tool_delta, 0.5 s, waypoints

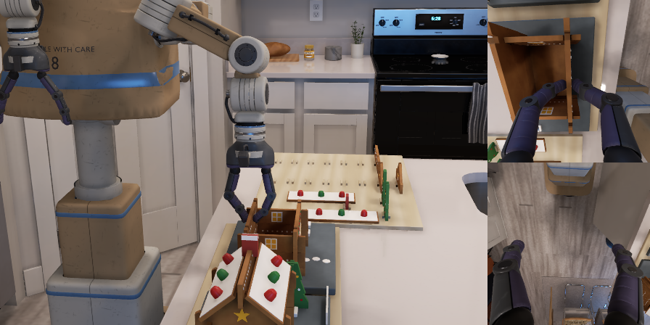R -440 314 1310, 0 100 0, 99 0 -13, 126, tips 0 -74 146, 0 74 147. L 5 486 1183, 0 99 -14, -99 1 13, 5, tips 0 12 146, 0 -10 147. Base. Camera 604, -1 30 95, 100 2 0

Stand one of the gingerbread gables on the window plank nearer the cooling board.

R500500500 L500500500501500500517t500509500i500491500 B500500500
